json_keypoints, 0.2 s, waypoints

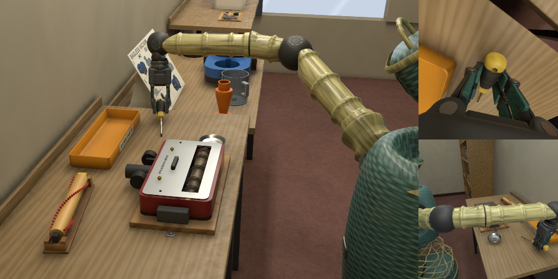R 790 -669 5, -4 19 -98, -98 -20 0, 31. Camera 432 1051 744, 9 -89 -44, -99 -11 2
{"arm": {"points": [793.9, -691.8, 122.7, 814.6, -663.8, 5.1, 764.5, -674.2, 4.9]}}

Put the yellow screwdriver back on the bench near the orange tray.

{"arm": {"points": [792.0, -682.7, 99.8, 811.1, -671.8, -20.0, 770.9, -680.2, -20.1]}}
